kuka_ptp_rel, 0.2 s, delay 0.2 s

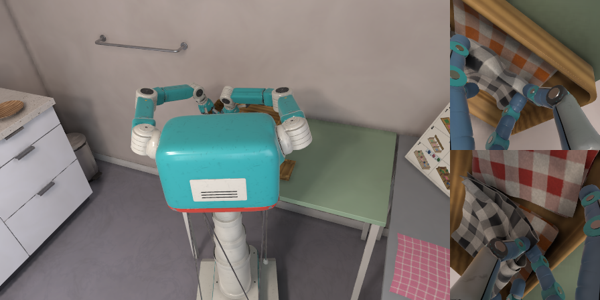R joints 84 17 -79 68 62 -75 -70, 584 -15 71, 41 -3 -91, -71 62 -34, 0, tips 0 -2 122, 75 0 122, 0 8 124, -75 0 122. L joints 86 35 -89 67 94 -50 15, 626 100 73, 30 -28 -91, -76 50 -41, 0, tips 0 6 123, 75 0 122, 0 -6 123, -76 0 122. Torso joints 420. Base. Camera -952 -136 1095, 78 9 -62, 5 -99 -9

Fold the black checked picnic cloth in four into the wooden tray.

R: PTP_REL {A1 -0.11, A2 -0.78, A3 0.59, A4 -2.15, A5 1.78, A6 -0.34, A7 -2.10}
L: PTP_REL {A1 -0.19, A2 -1.16, A3 0.52, A4 -2.42, A5 1.70, A6 -2.19, A7 -1.98}
